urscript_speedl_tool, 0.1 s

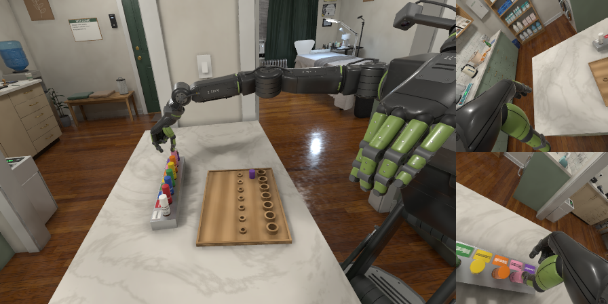R -259 401 793, 8 100 -2, -99 9 14, 17, tips 15 25 124, 15 69 125, 6 43 74, -10 40 66, -21 39 59. L 208 176 268, 0 100 0, 91 0 41, 96, tips 15 12 123, 21 -106 124, 4 -106 125, -13 -107 122, -28 -104 102. Base. Camera 511, -3 48 88, 100 6 0

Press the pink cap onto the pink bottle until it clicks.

speedl(in_tool([0.001, -0.004, -0.041, 0.00, 0.00, 0.00]), a=5) # right
rq_move(208) # right
set_thumb([0.000, 0.000, 0.000]) # right
set_index([0.000, 0.000, 0.000]) # right
set_middle([0.000, 0.000, 0.000]) # right
set_ring([0.000, 0.000, 0.000]) # right
set_little([0.000, 0.000, 0.000]) # right
speedl(in_tool([0.000, 0.000, 0.000, 0.00, 0.00, 0.00]), a=5) # left
rq_move(0) # left
set_thumb([0.000, 0.000, 0.000]) # left
set_index([0.000, 0.000, 0.000]) # left
set_middle([0.000, 0.000, 0.000]) # left
set_ring([0.000, 0.000, 0.000]) # left
set_little([0.000, 0.000, 0.000]) # left
set_base([0.000, 0.000, 0.00])
